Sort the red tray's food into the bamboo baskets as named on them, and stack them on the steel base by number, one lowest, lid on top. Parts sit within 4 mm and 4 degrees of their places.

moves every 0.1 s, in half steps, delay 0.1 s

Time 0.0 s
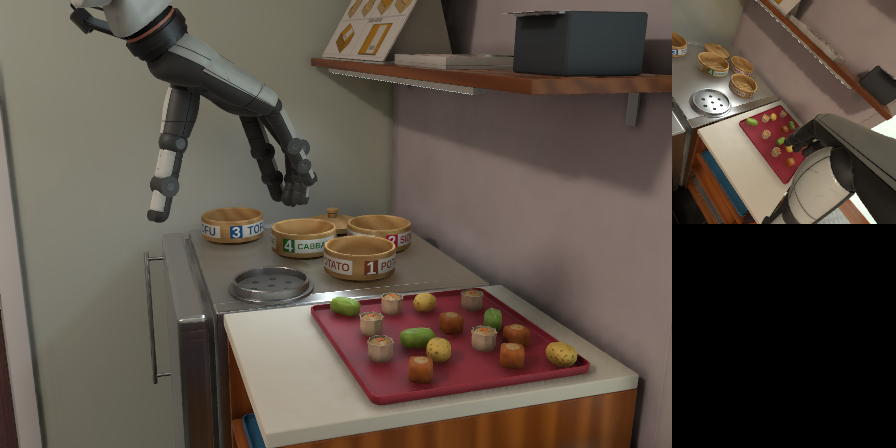C515 R467546448500600500579500561136t521485675i530648677m506649678r482650673l460647646e348455449

hold
B502503500
B509510500
R499500503 B518520500
B526530500
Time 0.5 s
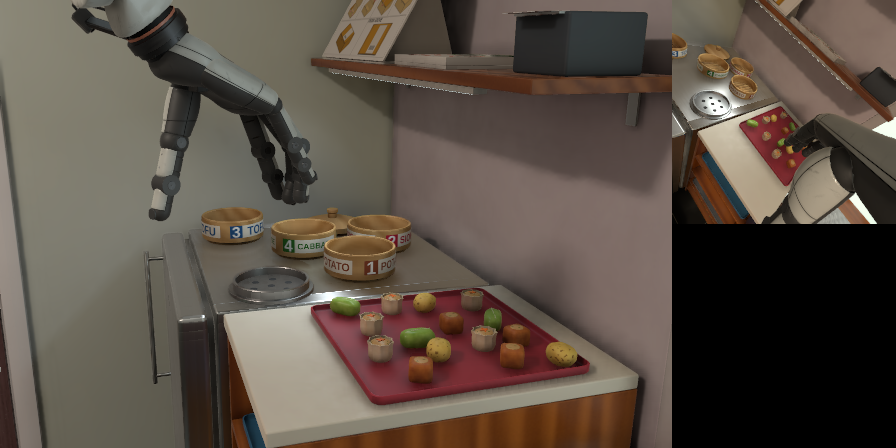C515 R467545451500600500579499561136t521484675i530648677m506649678r482650673l460647646e348455452

B532537500
B536542500
B539546500
B540547500
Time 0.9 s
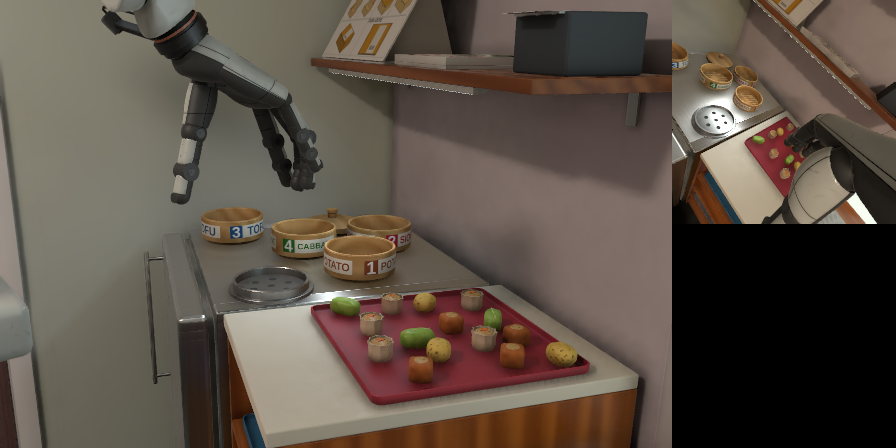C515 R468546474500600500579500561136t521484675i530648677m506649678r482650673l460647646e349455472

B540546500
B537543500
B532537500
B525529500
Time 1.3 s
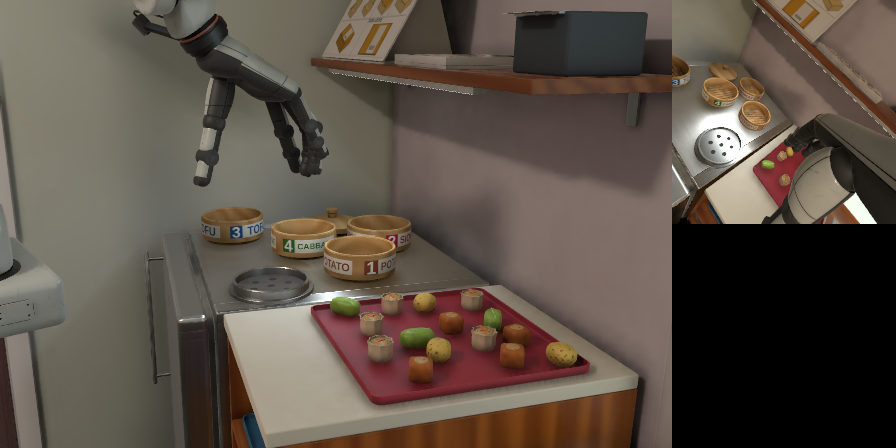C515 R470546500500600500579500561136t521484675i530648677m506649678r482650673l460647646e351455499

B518521499
B509511500
hold
hold
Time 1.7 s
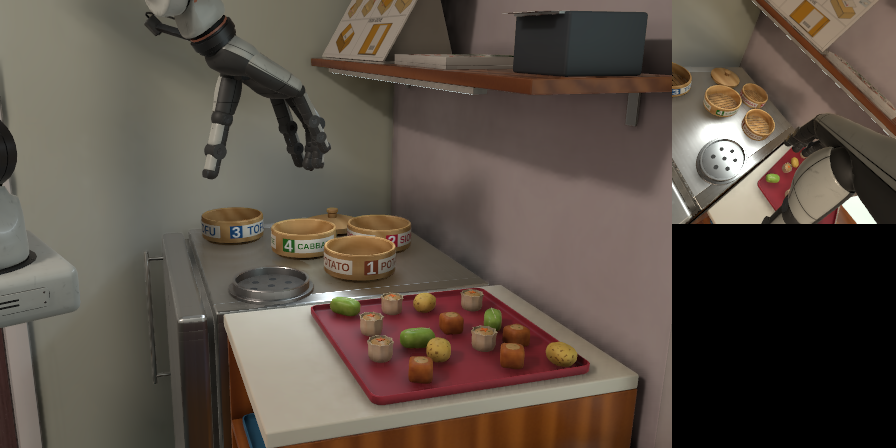C515 R470546511500600499579500561136t521484675i530648677m506649678r482650673l460647646e351455512

hold
hold
hold
Rm500498500
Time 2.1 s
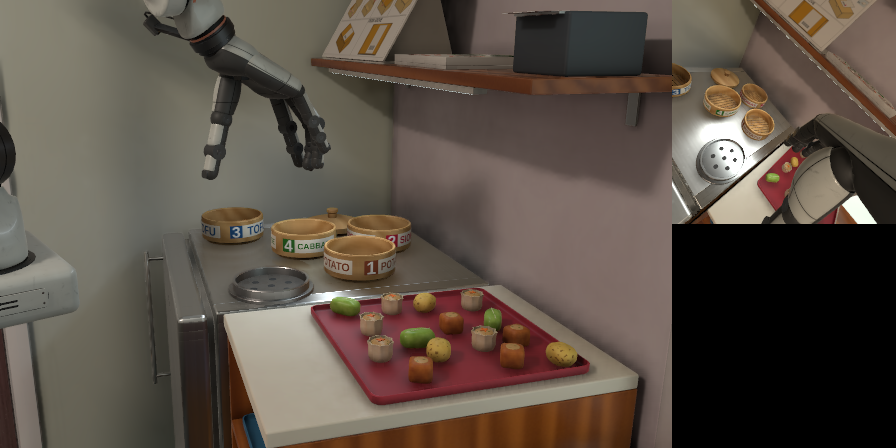C515 R470546510500600500579500561136t521484675i530648677m506649678r482650673l460647646e351455511

Ri497500500m500479499r500489502l500498501
Ri494500500m500443482r500447494l502472509
Ri493500499m502424449r502412457l508428497
Ri495500499m503440433r504426428l510413459
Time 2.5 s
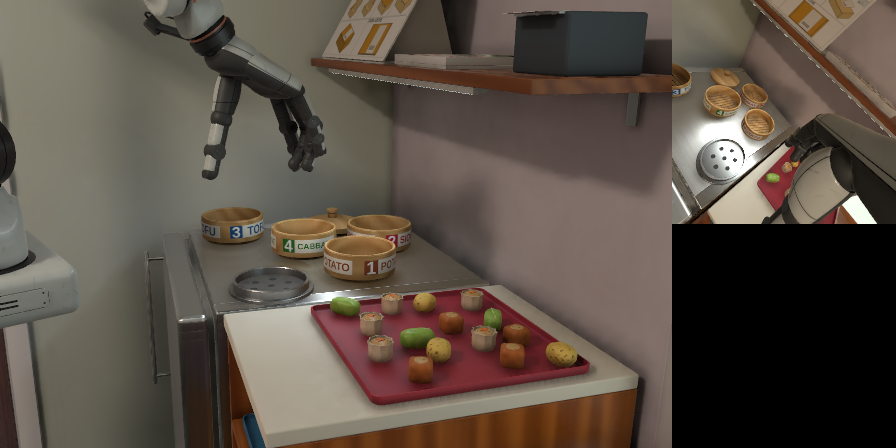C515 R470546510500600500579500561121t521484675i525648677m505606668r482613672l461629653e351455511

Rm503472450r502465437l506443434
Rr501494469l502481447
Rm500499493r501499493l500501476
Rr501500497l501500496
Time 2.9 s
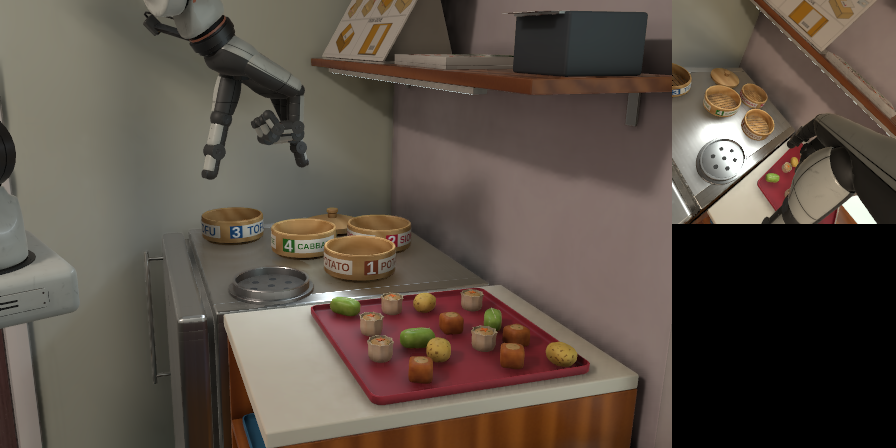C515 R470546510500600500579500561099t521484675i522648676m509562608r485556601l469554590e351455511

Rr501500497l501500497
Rr500500497l501500498
Rr500500497
Rr500500497l500501499
Rl500501499
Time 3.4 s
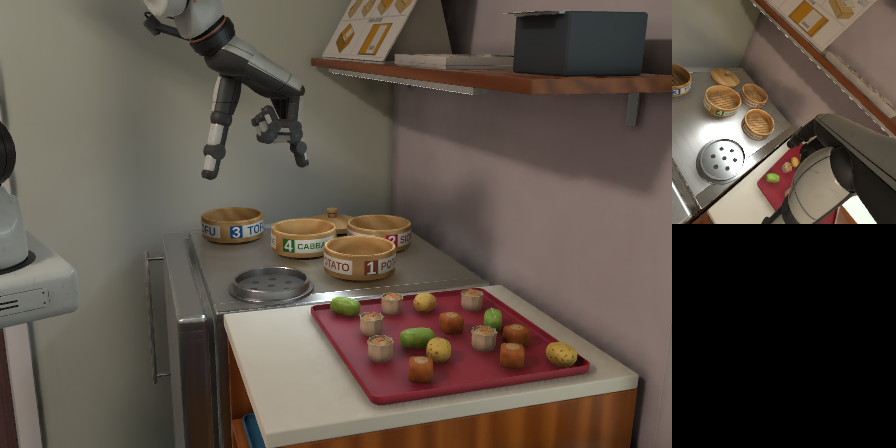C515 R470546510500600500579500561099t521484675i522648676m508562605r486556597l470555586e351455511

Rr500501498
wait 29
R512508493500502500500t500501500i499495501
R528516483500504500500t500506501i499486502
R542524475500508500500t500512501i500482502
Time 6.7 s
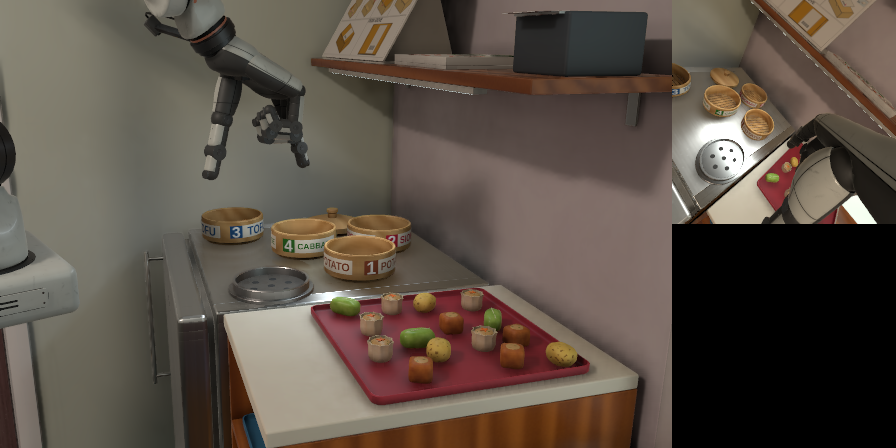C515 R471546509500600500580500561099t521485675i522647676m508562605r486557594l470556585e352455511

R552530469500514500500t500515501i500485501
R559536464500518500500t500513500i500487500
R564538460499520498500t500512500i500488500
R566540459499522496500t500513500i500488500
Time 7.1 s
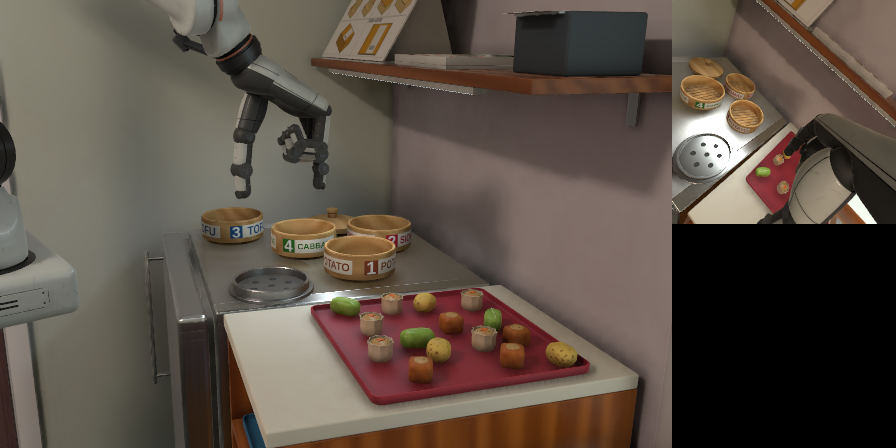C515 R482553503499600500585501553072t522501677i521626678m508562605r486557594l470556585e364455508

R567542458499524496500t500513500i500488500
R567540458499524498500t500512500i500488500
R569540458499524496500t500511500i500488500
R568540460499522496500t500510500i500489500
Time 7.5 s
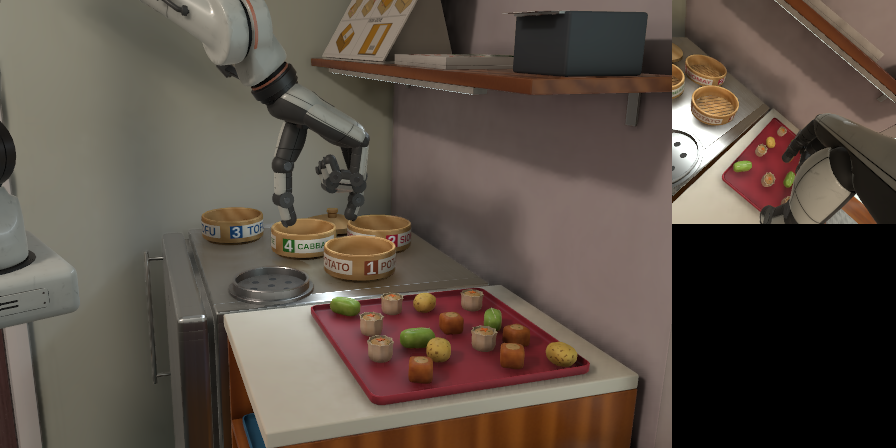C515 R497562494498600501592501538049t522516677i521611678m508562605r486557594l470556585e379457503

R568538460499522496500t500510500i500495500
R568538460499524496500t500510500i500496500
R566538461497524497500t500501500i500496500
R566540461497522497500t500507499i501487498m500500497r499501497l500500497
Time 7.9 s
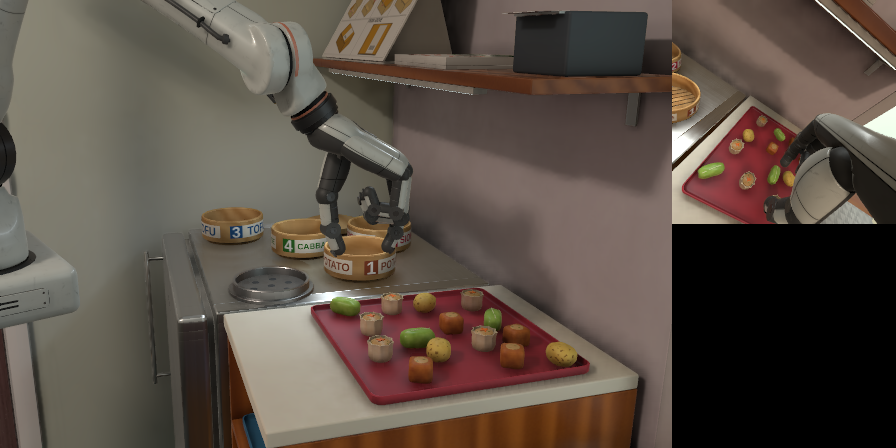C515 R512571485499600501598501522032t522528677i522602678m508562605r486557594l470556585e393463499

R564542462499522496500t500503500i500499500m500500501r499500500l501500500
R560542466499520496500t500508499i500495499m501500500r500500499l500500499
R553540471499518496500t500500501i499506501m500500502r500500501l500500501
R542538475497516497500l500500501
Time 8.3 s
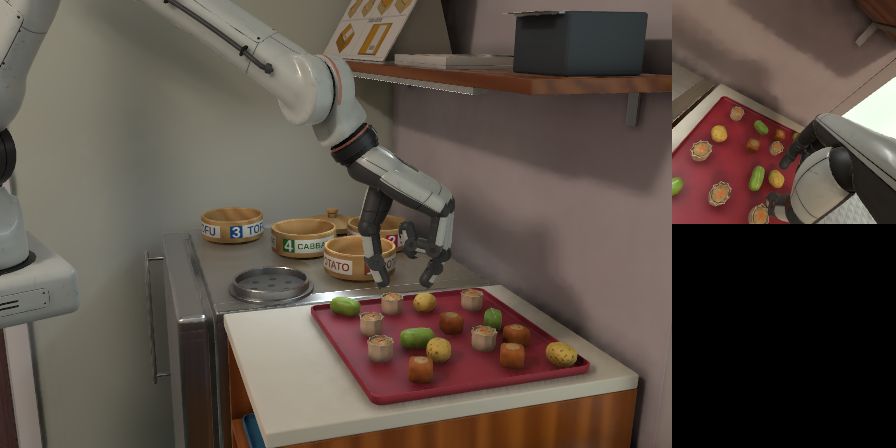C515 R527581476498600501600502506024t522534676i522596678m509562605r486557593l470556584e406471495

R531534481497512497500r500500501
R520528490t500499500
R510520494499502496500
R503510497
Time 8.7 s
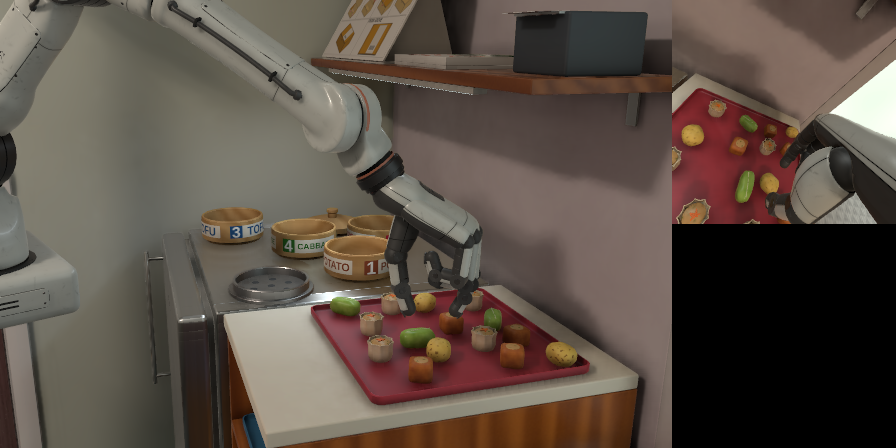C515 R534589472498600501600502497026t522533677i522600678m509562605r486557594l470555585e414477493

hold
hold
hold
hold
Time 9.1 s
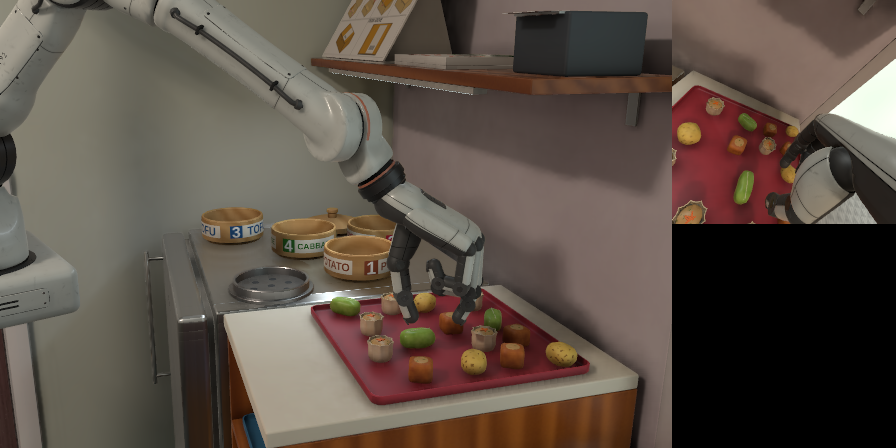C515 R535591471500600500600500497027t521533677i522600678m509562605r486557594l470555585e415478493

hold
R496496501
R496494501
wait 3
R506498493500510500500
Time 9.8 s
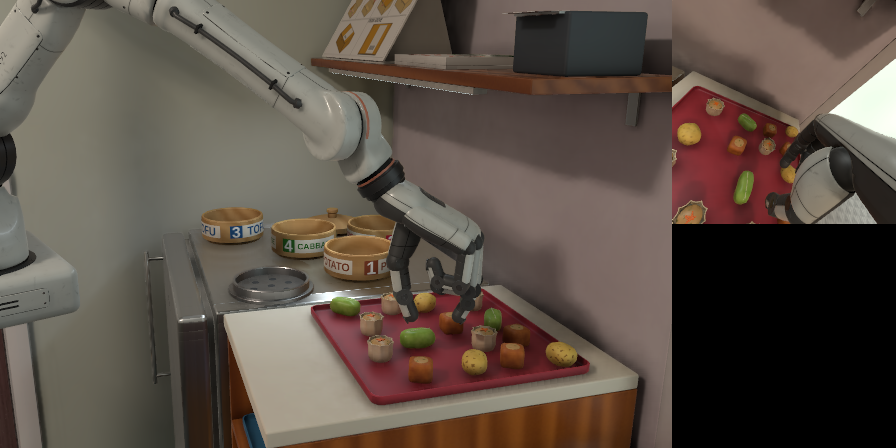C515 R535590471500600500600500497027t521533677i522600678m509562605r486557594l470555585e415478493

R516502487500522500500
R520504486500528500500
R519504484500530500500
R521500483499530498500
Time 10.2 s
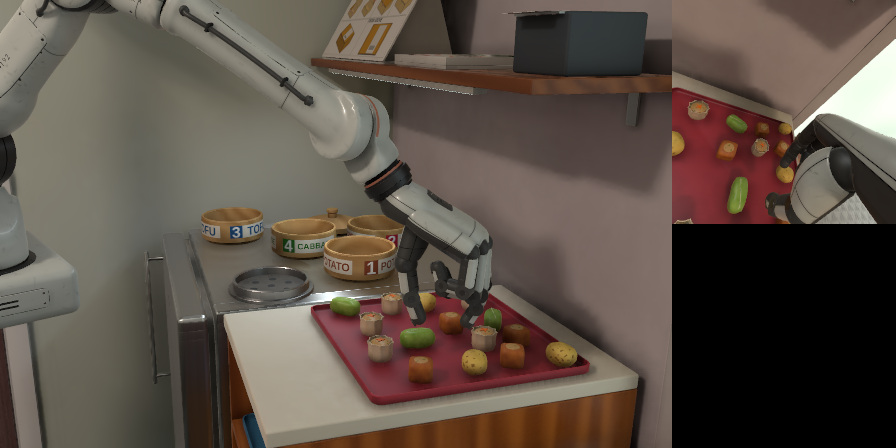C515 R538591469499600501599501483027t521533677i522600678m509562605r486557594l470555585e417480494

R522502485497532499500
R522504485497532499500
R522502485497530499500
R520502486498524501500
